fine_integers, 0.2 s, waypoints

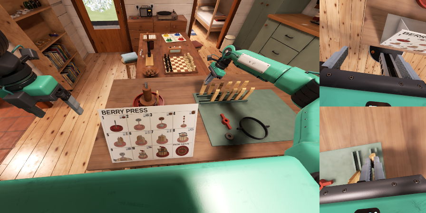R 686 -370 142, 0 34 -94, 100 0 0, 7. L 350 298 336, 0 0 -100, 1 -100 0, 110. Base. Camera 130 -6 616, 61 -5 -79, -8 -100 0
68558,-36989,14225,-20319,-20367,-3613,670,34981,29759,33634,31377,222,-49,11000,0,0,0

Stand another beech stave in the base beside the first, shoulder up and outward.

68406,-36609,18060,-20127,-20526,-3574,0,34943,29767,33649,31376,221,-42,11000,0,-4,-1
